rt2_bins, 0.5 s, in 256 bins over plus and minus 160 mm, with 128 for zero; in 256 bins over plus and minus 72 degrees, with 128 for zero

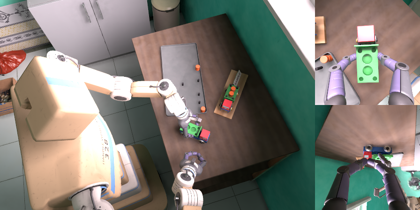R 425 -151 112, 51 49 -71, -68 73 0, 0, tips 0 -8 145, 0 6 146. L 474 -27 59, 29 -30 -91, -74 -67 -1, 45, tips 0 30 145, 0 -31 146. Base. Camera 222 -399 1257, 11 42 -90, 93 -37 -6

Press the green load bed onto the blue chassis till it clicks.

0 128 128 128 128 128 128 255 128 128 128 128 128 128 128 129 121 128 128 128 194 128 128 128 128 128 128 128 128 128
